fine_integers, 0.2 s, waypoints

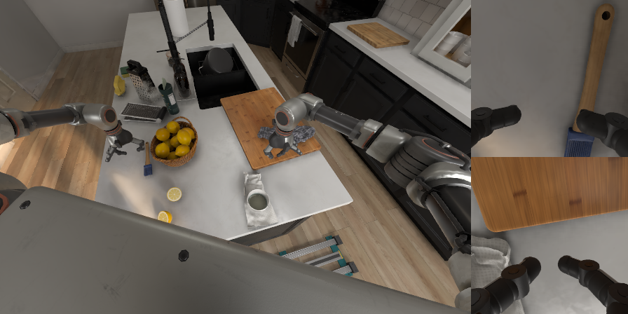R 568 -39 113, 0 0 -100, 48 -88 0, 15, tips 0 -17 145, 23 103 129, 0 15 146, -23 102 129. L 452 614 56, 0 1 -100, 54 -84 -1, 45, tips 0 32 130, 23 -103 129, 0 -31 133, -23 -103 129. Base. Head 15 56. Camera 119 18 723, 54 14 -83, 26 -97 0
56849,-3943,11330,-30409,-7799,22,1486,0,-1712,14504,2303,10271,12868,0,1544,14640,-2303,10239,12904,45223,61413,5622,-30101,-8784,17,4498,0,3154,13039,2303,-10258,12926,0,-3114,13306,-2303,-10252,12915,0,0,0,2605,9786

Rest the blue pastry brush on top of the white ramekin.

56819,-3974,11361,-30410,-7798,18,1544,0,-1705,14511,2303,10278,12861,0,1561,14673,-2303,10290,12848,44746,60871,5022,-30100,-8805,8,7608,0,4954,14439,2303,-10256,12940,0,-4814,14606,-2303,-10192,12982,4,-3,0,2613,9783
